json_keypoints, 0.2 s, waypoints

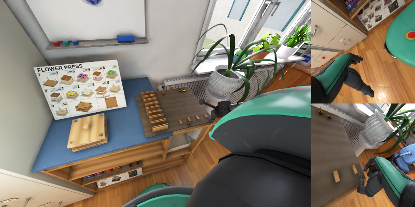R 252 -578 820, 0 -2 -100, 40 -92 2, 15, tips 17 26 107, 17 68 108, 7 44 74, -9 40 66, -21 39 59. L 50 374 457, -34 19 -92, -94 -2 34, 96, tips 15 12 123, 21 -106 124, 4 -106 125, -13 -107 122, -28 -104 102. Base. Head -33 43. Camera 96 -45 1368, 58 -40 -72, -54 -84 3
{"right": {"points": [251.9, -575.3, 940.1, 244.6, -561.6, 819.8, 258.6, -593.6, 820.4], "thumb": [17.2, 26.0, 106.9], "index": [17.4, 67.9, 108.2], "middle": [6.6, 43.9, 73.7], "ring": [-9.5, 40.4, 66.0], "little": [-21.2, 38.9, 59.3]}, "left": {"points": [90.8, 351.5, 567.2, -4.5, 373.4, 476.6, 104.4, 375.3, 436.7], "thumb": [15.0, 12.0, 123.1], "index": [21.1, -105.7, 124.2], "middle": [4.0, -106.2, 125.3], "ring": [-12.6, -106.9, 121.5], "little": [-28.2, -104.4, 102.2]}, "base": [0.0, 0.0, 0.000], "head": [-0.571, 0.746]}

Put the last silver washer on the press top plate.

{"right": {"points": [252.5, -574.5, 933.8, 245.1, -560.8, 813.5, 259.1, -592.9, 814.1], "thumb": [17.1, 25.8, 106.9], "middle": [6.6, 43.9, 73.8], "ring": [-9.5, 39.9, 65.4], "little": [-21.5, 39.4, 58.6]}, "left": {"points": [90.9, 351.6, 567.1, -4.5, 373.5, 476.6, 104.4, 375.4, 436.7]}, "base": [0.0, -0.1, 0.000]}
